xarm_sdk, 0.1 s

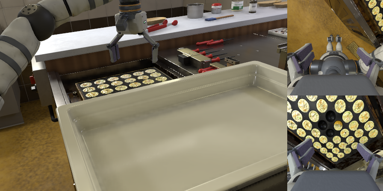R 500 -390 139, 0 0 -100, 4 -100 0, 120. L 281 -13 294, 0 0 -100, 0 -100 0, 120. Camera -220 -730 394, 83 37 -43, 37 -92 -7
right.set_servo_cartesian([500.1, -390.2, 138.9, -180.0, 0.0, 2.3])
right.set_gripper_position(848)
left.set_servo_cartesian([280.9, -12.6, 293.6, 180.0, 0.0, 0.1])
left.set_gripper_position(850)

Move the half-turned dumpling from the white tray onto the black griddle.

finish()
